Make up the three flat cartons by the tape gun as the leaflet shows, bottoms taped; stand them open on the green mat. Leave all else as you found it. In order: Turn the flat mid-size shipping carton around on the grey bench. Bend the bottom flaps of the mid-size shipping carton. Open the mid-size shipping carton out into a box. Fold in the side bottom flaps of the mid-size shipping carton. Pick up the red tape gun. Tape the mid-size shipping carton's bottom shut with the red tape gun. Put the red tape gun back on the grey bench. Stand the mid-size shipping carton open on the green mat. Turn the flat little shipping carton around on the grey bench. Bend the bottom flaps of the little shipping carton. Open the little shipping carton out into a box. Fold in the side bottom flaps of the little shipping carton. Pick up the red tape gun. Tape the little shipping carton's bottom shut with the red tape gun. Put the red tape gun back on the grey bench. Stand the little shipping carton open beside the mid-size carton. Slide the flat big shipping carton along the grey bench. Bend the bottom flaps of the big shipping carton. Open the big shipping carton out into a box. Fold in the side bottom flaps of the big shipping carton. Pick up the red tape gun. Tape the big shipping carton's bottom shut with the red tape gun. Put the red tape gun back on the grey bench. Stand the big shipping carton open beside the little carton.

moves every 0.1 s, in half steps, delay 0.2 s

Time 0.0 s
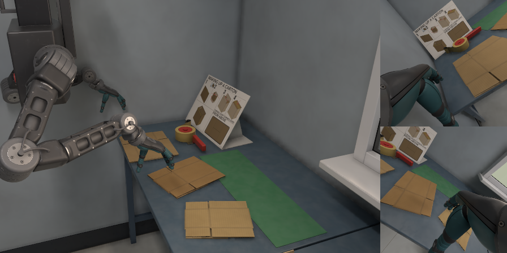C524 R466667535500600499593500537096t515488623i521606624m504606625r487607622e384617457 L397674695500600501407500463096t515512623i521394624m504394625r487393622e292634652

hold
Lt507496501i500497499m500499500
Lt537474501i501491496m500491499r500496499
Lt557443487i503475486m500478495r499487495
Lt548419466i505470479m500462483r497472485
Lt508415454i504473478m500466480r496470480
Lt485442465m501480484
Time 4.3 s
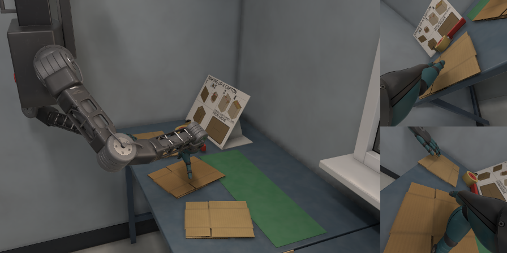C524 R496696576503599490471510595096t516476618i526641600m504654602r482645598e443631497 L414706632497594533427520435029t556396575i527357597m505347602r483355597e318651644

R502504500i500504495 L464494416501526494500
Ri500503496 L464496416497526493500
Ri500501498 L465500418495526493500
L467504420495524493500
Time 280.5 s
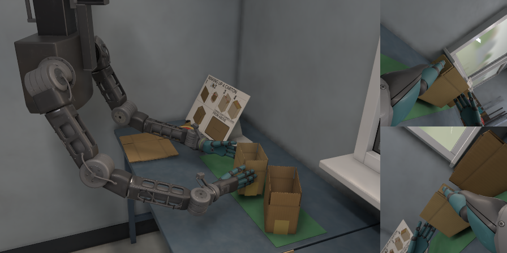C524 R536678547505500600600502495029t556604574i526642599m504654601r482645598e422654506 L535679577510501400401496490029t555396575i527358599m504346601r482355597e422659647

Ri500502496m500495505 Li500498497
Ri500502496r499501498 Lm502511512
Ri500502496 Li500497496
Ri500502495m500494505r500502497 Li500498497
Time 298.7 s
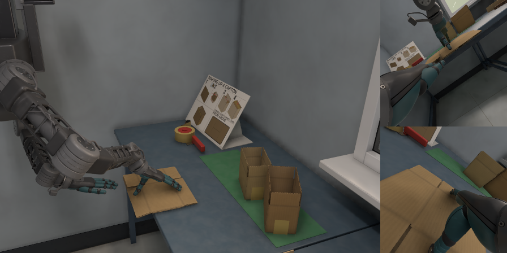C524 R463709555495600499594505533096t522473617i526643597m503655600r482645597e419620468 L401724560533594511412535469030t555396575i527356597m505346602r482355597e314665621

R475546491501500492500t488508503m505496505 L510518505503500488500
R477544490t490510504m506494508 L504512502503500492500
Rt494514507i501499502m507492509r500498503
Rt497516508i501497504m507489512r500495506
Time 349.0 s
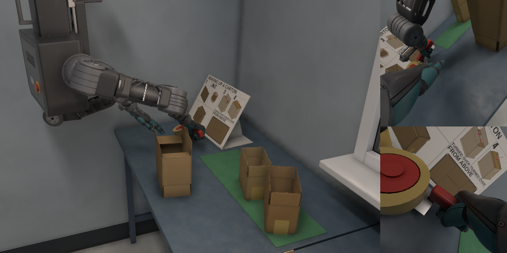C524 R508704656509598482589500545000t536568600i519538575m505535569r491531567e482616571 L440688648488599499401488490030t555396575i526357597m505346602r483355597e336664655

hold
R489480494e510484497
R476460489
R469444485
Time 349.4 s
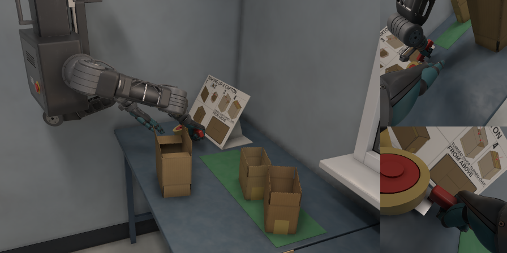C524 R507704656509598482589500545000t533567602i518538574m505535569r491531567e482616571 L440688648488599499401488490030t555396575i526357597m505346602r483355597e336664655

R469436485
R471428479 L503498499
R477426475e525462466 L505496498
R492422469499500502500e524458462 L508492494501500498500
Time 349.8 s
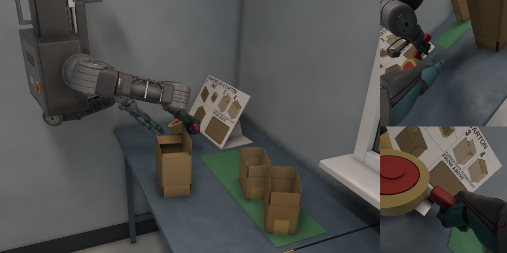C524 R501692652511598481589499545000t533567602i518538574m505535569r491531567e486610566 L440688648488599499401488490030t555396575i526357597m505346602r483355597e336664655

R506418464496498501500e523454459 L513488492499500496500
R524416462494496498500e522450455 L519482488500500494500
R538416458492494497500e520448456 L524480485501500492500
R547414457491494497500 L527476484501500490500e519502511
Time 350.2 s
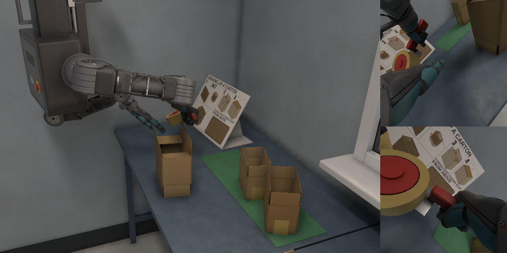C524 R500676645512597479589499546000t533567602i518538574m505535569r491531567e491602559 L442686646490599499401490490030t555396575i526357597m505346602r483355597e338664654

R548412460491492495500 L528474482501500490500e522498527
R550412462492490493500 L528472482501500490500e526498518
R550410462493488491500 L531472479501502490500e525500502
R549410464492484487500 L531472477501502490500e529500508
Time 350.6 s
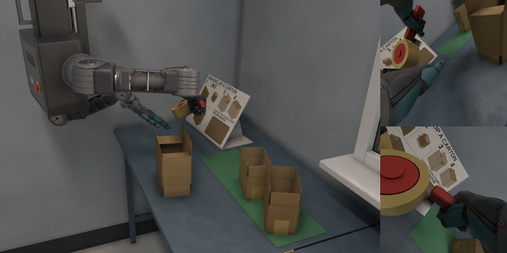C524 R510658636518594472586499552000t533567602i518538574m505535569r491531567e495591550 L448681643497600500401497490030t555396575i526357597m505346602r483355597e342664656

R546410467493482483500 L533470480500500489500e531496522
R542410471493480478500 L533470480500500489500e532496518
R542408471493476472500 L534468476500500487500e535494515
R541412470492472468500 L535468472502500488500e537492522
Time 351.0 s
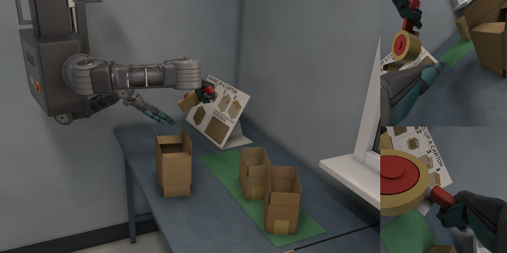C524 R521639628533589469578492562000t533567602i518538574m505535569r491531567e496581539 L455675638504600501401505490030t555396575i526357597m505346602r483355597e348664659

R536416470491470465500 L536468477502502488500e541490527
R534420472489470464500 L535468479500502487500e540488529
R533426467489470464500 L534468476500500487500e543486528
R531430460488468464500 L534468476500500487500e544482526
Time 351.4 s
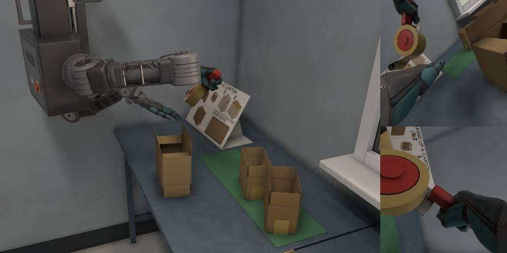C524 R530621622561574472560480578000t533567602i518538574m505535569r491531567e494573528 L463668633513599502401513491030t555396575i526357597m505346602r483355597e356662663

R531436456488468464500 L534468476500500487500e544482524
R531438449486468463500 L534470476501500490500e543482522
R534442442485468465500 L533470478501502490500e540486506
R537442432482468468500 L533470478500502487500e532492492
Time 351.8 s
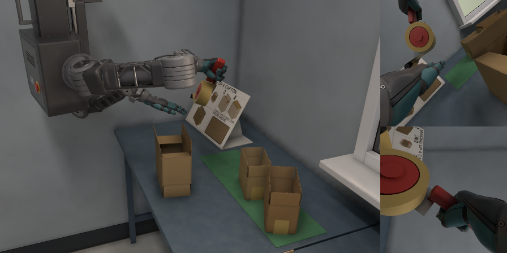C524 R538605614585550483533475591000t533567602i518538574m505535569r491531567e490571512 L470661628522597502403522491030t555396575i526357597m505346602r483355597e365659669

R538446424479468469500 L534470476500500487500e529496485
R538446418478470471500 L533470478501500490500
R539448416480470474500 L533470480501500490500
R535454425482474479500 L528476482501500490500
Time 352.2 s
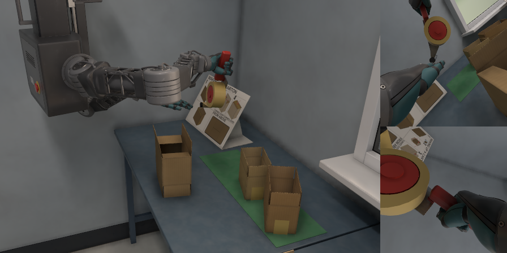C524 R546592600597525498506485599000t533567602i518538574m505535569r491531567e479575491 L478655623530595503405530492030t555396575i526357597m505346602r483355597e373657668

R529462436483478481500 L522480485501500492500
R526468446486480485500 L519482488500502494500
R517478466493488491500 L512488491499502496500
L505496498
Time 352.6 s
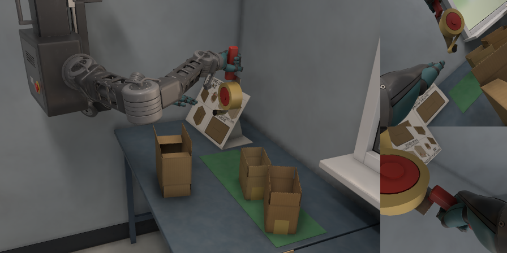C524 R553583585599510513487500599000t533567602i518538574m505535569r491531567e467582476 L484650619536593504407536492030t555396575i526357597m505346602r483355597e379656665

hold
hold
hold
hold
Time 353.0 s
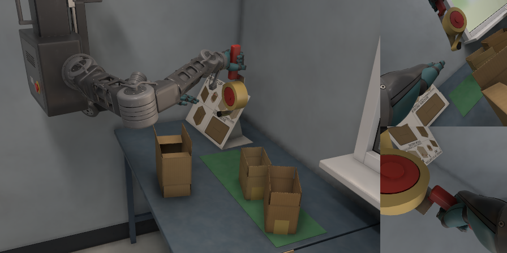C524 R554581582598507517483502599000t533567602i518538574m505535569r491531567e464584474 L485649619537593503407537493030t555396575i526357597m505346602r483355597e380655664

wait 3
B496501497
B485503488
R498502499 B471506476
B457508464
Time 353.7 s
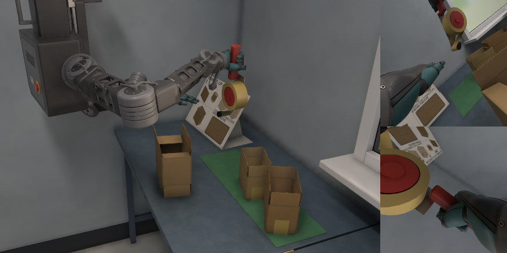C524 R554581581598507516484502599000t533567602i518538574m505535569r491531567e463584474 L485649618537593503407537493030t555396575i526357597m505346602r483355597e379655664

B447509456
B442508452
L498500500 B441506452
B446504455
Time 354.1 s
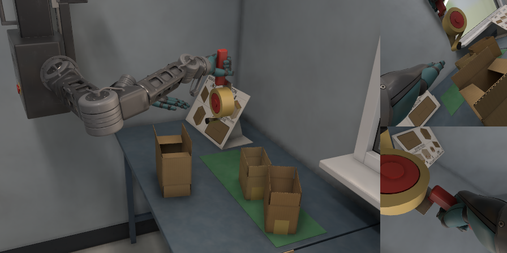C524 R537581558600507507493502600000t533567602i518538574m505535569r491531567e437584459 L472649601537593500407537502030t555396575i526357597m505346602r483355597e372655657

B455502462
R504498503500500502500 B468500473
B483499486
hold
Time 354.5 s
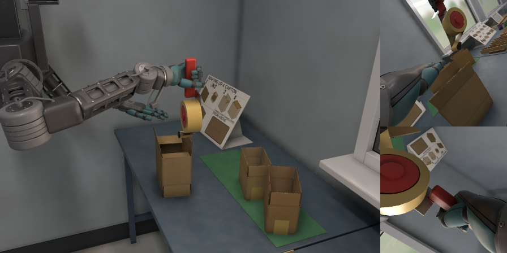C524 R511582525600507494506502600000t533567602i518538574m505535569r491531567e399584441 L451649577537593495408537514030t555396575i526357597m505346602r483355597e360655646

hold
hold
hold
hold
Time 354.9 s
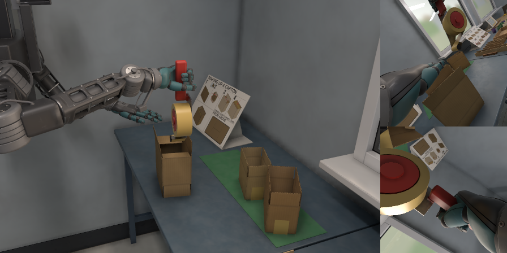C524 R506581520599507491508502600000t533567602i518538574m505535569r491531567e392584438 L448649573537593494409537516030t555396575i526357597m505346602r483355597e358655643

hold
R502502500
R502526500 L500508500
R502552502 L498516498
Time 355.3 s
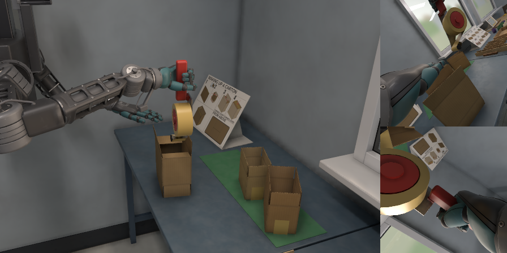C524 R506581520599507491509502600000t533567602i518538574m505535569r491531567e392584438 L448649573537593494409537516030t555396575i526357597m505346602r483355597e358655643

R500568504 L498522498
R502568504 L498522498
R504566502 L498520498
R504566504 L498520498
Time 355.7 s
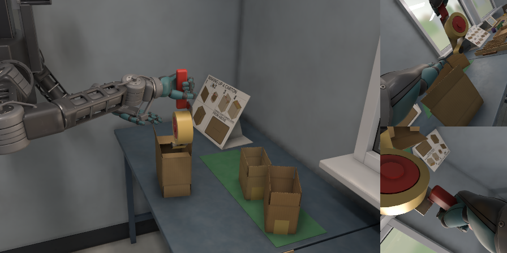C524 R506590520599507491509502600000t533567602i518538574m505535569r491531567e391585438 L448652573537593494409537516030t555396575i526357597m505346602r483355597e357656644

R502568502500500502500 L500520498500498500500
R502568502 L498522498
R502560502 L498522498
R504550502 L498524500
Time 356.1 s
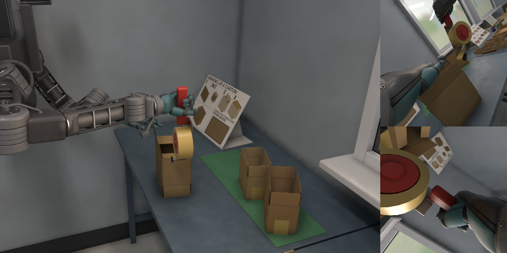C524 R507605520599507491508502600000t533567602i518538574m505535569r491531567e393585439 L447656572537593494408537516030t555396575i526357597m505346602r483355597e354657644

R504532500 L498526500
R502516500 L500530500
L508528501
L516522503
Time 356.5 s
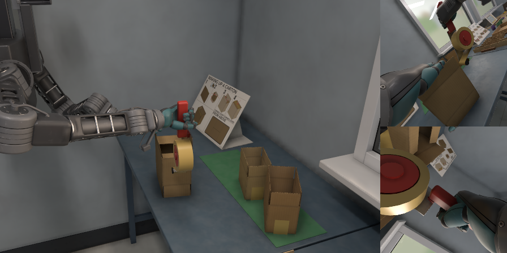C524 R507615521599508492508502600000t533567602i518538574m505535569r491531567e395585440 L447661572537593494408537516030t555396575i526357597m505346602r483355597e352658644

L526516506i501502503
L533516509m500501501
L537518509m500502502r500501501
L537522509e524490502
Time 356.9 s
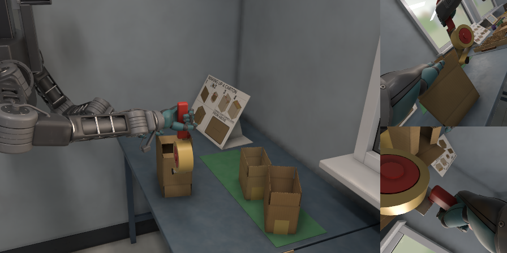C524 R507616521599508492508502600000t533567602i518538574m505535569r491531567e395585440 L450665573538592494409539515032t555396575i526352592m505345600r483354596e352658645

L533528509i500506507m499503503r499502502
L529534509i500507508r499502502
L524540506i500507509m499503503r499502502
L518548506i500508509m500501502r500502503
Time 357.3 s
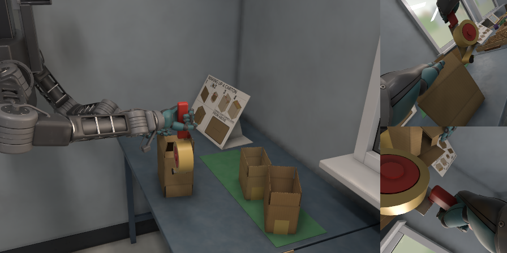C524 R507616521599508492508502600000t533567602i518538574m505535569r491531567e395585440 L458667574539592494410540516032t555396575i527351590m505346601r483354596e355657645

L512550505i500508510m500501502r500502503
L508546503i500509510m500502503
L504530502i499508509m500501501r501500500
Li499508509m500499499r500499499
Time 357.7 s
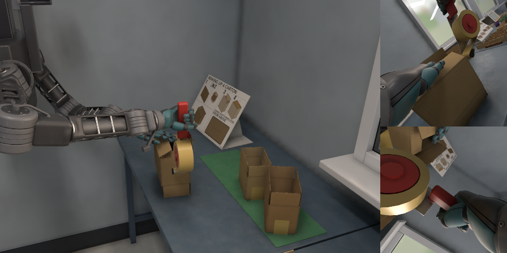C524 R507616521599508492508502600000t533567602i518538574m505535569r491531567e395585440 L462674575538592494409539516030t555396575i527355594m504347602r482356599e356656644

Li499507507r500499498
Li499506506r500499499
Li499505505
hold
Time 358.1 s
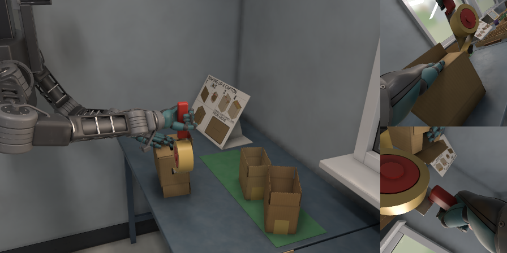C524 R507616521599508492508502600000t533567602i518538574m505535569r491531567e395585440 L463677575538592494409538516028t555396575i527359599m504347602r482356598e356656644

hold
R502502500 Li498504504
Li498503503
hold
hold
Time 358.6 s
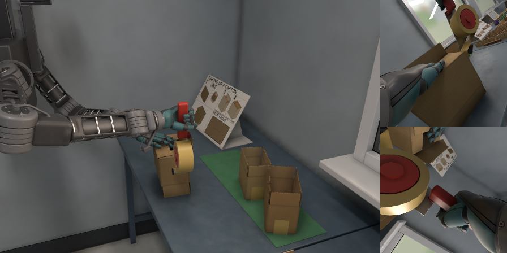C524 R507616521599508492508502600000t533567602i518538574m505535569r491531567e395585440 L463677575538592494409538516028t555396575i527359599m504347602r482355598e356656644

Li499503503
L496494500
L486476499i500503503
L480460500500502502500i500502503
L480454500
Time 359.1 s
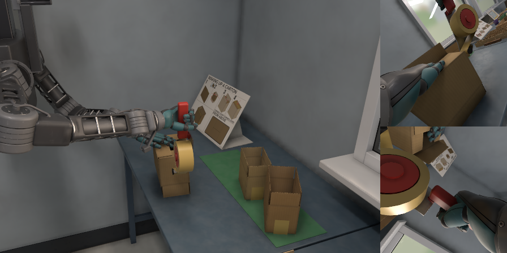C524 R507616521599508492508502600000t533567602i518538574m505535569r491531567e396585440 L462677575537593494409538516028t555396575i526359599m504347602r482355598e356656644

L486450499i500500501
L492448497i500501501e516490503
L510454501i500499498
L536470507500500498500i500498497
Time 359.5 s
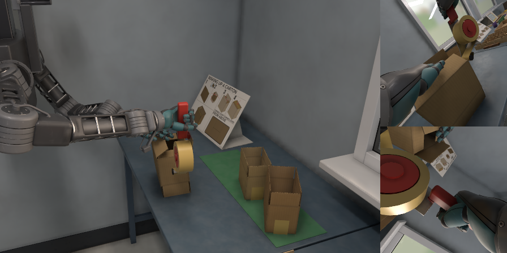C524 R507616521599508492508502600000t533567602i518538574m505535569r491531567e396585440 L458667575537593494409537516028t555396575i526359600m504347602r482355598e356656645

L559482509500500496500i500497496
L571490512498500496500
L569496514498500496500
L559504513
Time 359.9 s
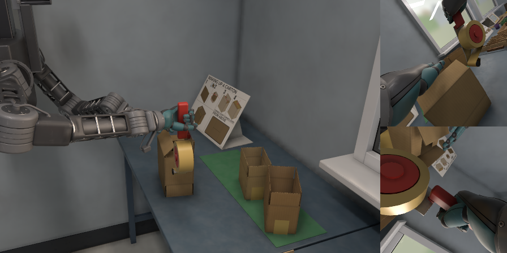C524 R507616521599508492508502600000t533567602i518538574m505535569r491531567e396585440 L465660576538592494409538516029t555396575i526358598m504347602r482355598e362653644

L539514508500500498500
L518524504
L500528500
L488528497
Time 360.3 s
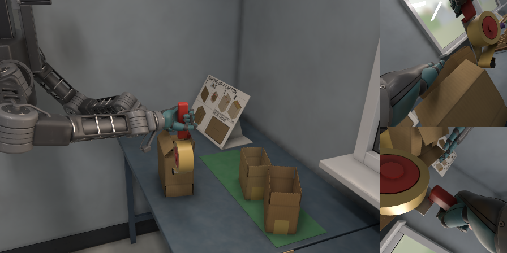C524 R507616521599508491508502600000t533567602i518538574m505535569r491531567e396585440 L477661579539592493410540516029t555396575i526357597m504347602r482355598e368649643

L476522494r500500499
L466520493r500502502e479514508
L463520493m501503504e479512510
L462522495m501504505r501503503
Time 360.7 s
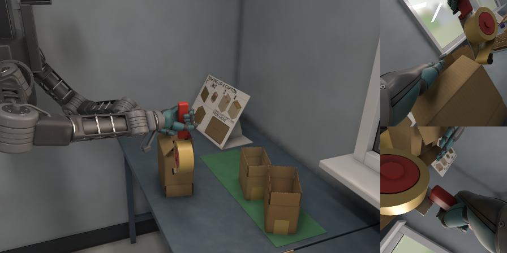C524 R508616521599508492508502600000t533567602i518538574m505535569r491531567e396585440 L475665578541591493410541516031t555396575i526357597m504344598r482352594e365651643

L466528497500502504500m501506507r501503504
L474534502500506504500m501507509
L483540511500510504500m502507509
L491544515500514504500m501508510r500505507
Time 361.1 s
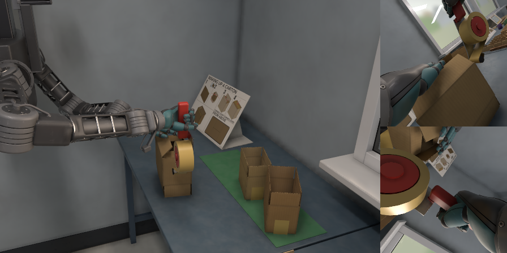C524 R508616521599508492508502600000t533567602i518538574m505535569r491531567e396585440 L469668577542590493411543517032t555396575i526357597m504342596r482351592e360654644

L496544518502514504500i500500501m500510511r500506508
L496546518501512506500i501501502r500507508
L495550514501508508500i501503504m499508508
L493546509m498506506r499505505
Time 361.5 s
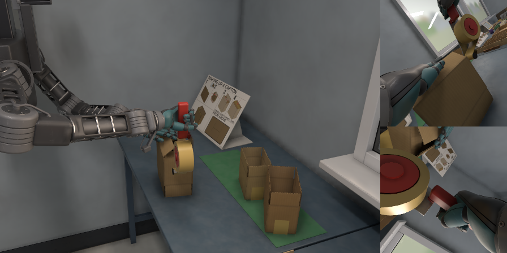C524 R508616521599508492508502600000t533567602i518538574m505535569r491531567e396585440 L467673579543589489414545525032t555396575i526353593m506345600r483353595e357654650

L491540507r499504503
L493530505i501505506
L493526505501500508500i501505507r498504504
Li501506507m497507507
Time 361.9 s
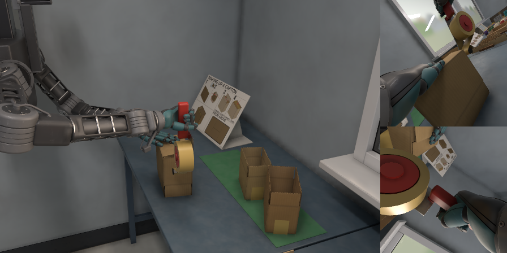C524 R508616521599508492508502600000t533567602i518538574m505535569r491531567e396585440 L467678580543589487415545528031t555396574i526353593m506347602r483356598e356654652

Lt501501501i501505506r498504505
Lm497507508r498505506
Li501505505m497508508r498505505
R497506510 Li502505505m496507508
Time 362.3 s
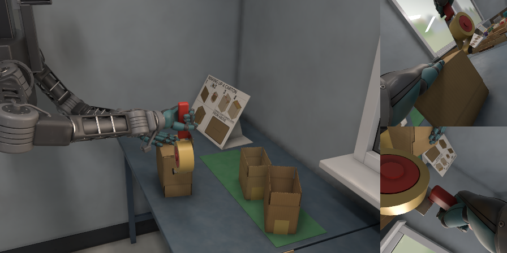C524 R508616521599508492508502600000t533567602i518538574m505535569r491531567e396585440 L467679580544589486416546529029t555395574i526355596m506347601r483355597e356654652

R498516528 Li502505505
R497522538 Li502505506
R497518536500498502500 Lr499505506
R495510530 Li502506506
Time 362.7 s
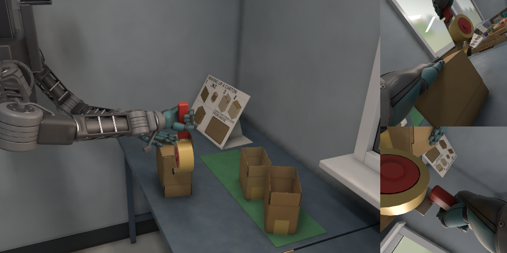C524 R507618525599508492508502600000t533567602i518538574m505535569r491531567e398585441 L467679580544589486416546529029t555395574i526356596m505346602r482355597e355654652

R494504526 Lt502502502i502505505
R492498525498500502500 Li502505505
R492496525 Li502505505m496507507r498505505
R492494527498500502500
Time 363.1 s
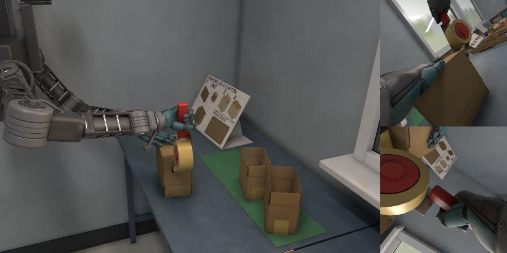C524 R507620531599508492507502600000t533567602i518538574m505535569r491531567e403584444 L467678580544589486416546529029t555396574i527357597m505347602r483355598e355654652

R491496529 Lm496507507
R492496523 Li502505505
Lt502501501
Rt498506496
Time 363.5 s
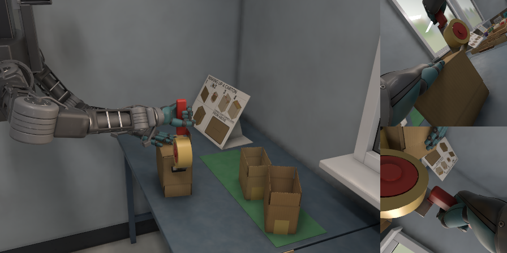C524 R506619536599507492507505600000t533566603i518537574m505535569r491531568e406583446 L467678580544589486416546529029t555396575i526357597m504347602r482356598e355655652

R495500506t497506496 Lt502501501r499504504
Lt503502501
R495490508t496507496 Lt504502500
R495474510 Li502505506
R495462510t495507496 Lt502501501
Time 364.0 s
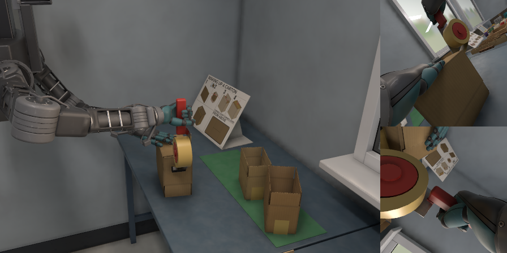C524 R506619536600506492507507600000t533566603i518537574m505535569r491531568e406582446 L467678580544589485416546528029t556396575i527357597m504347602r482356598e355655652

R495460510 Li502505505m497506506
R495460510506500505500 Lr499503504
R495462514504500504500
R492466519500502502500 Lr500504504
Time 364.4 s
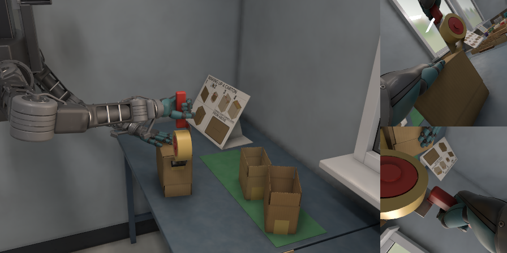C524 R505612538600506493507507599000t532566603i518537574m505535569r491532568e406581446 L467678580544589485416546528030t557396574i526357597m504347602r482355598e355655652

R490472527496502500500 Lr500503503
R489478537490502499500 Lt500501501
R488486547484500499500 Li503505506r500504504
R485492553478500496500
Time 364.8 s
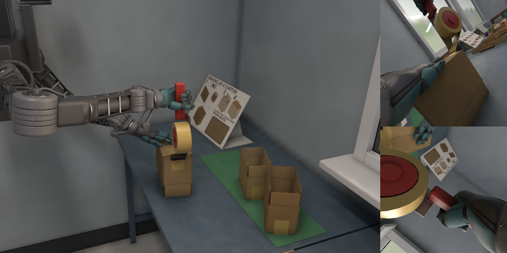C524 R504605541600504492507514599000t532566603i518537574m505535569r491532568e407578447 L467679580544589485416546528030t557396574i526357597m504347602r482355597e355655652

R485496553474502496500e539480536
R485500557476502496500 Li503505505
R485506561478500498500 Lm498506507
R483510561478500498500
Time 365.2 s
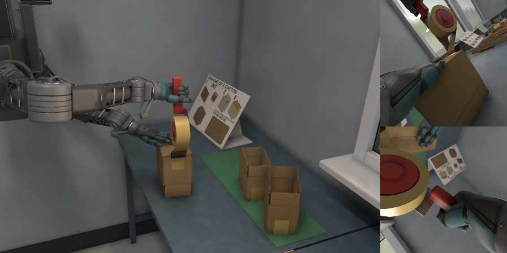C524 R502603552600499491509532594000t532566603i518537574m505535569r491531567e414573453 L467678580544589485416546528030t556396574i527356597m504347602r482355597e355655652

R482512563478500496500 Lr501504505
R482514565480500496500 Lm498506506
R482514567482502498500e542474572 Lm498507507
R482514569486502499500e539474580 Li502505505m498506506
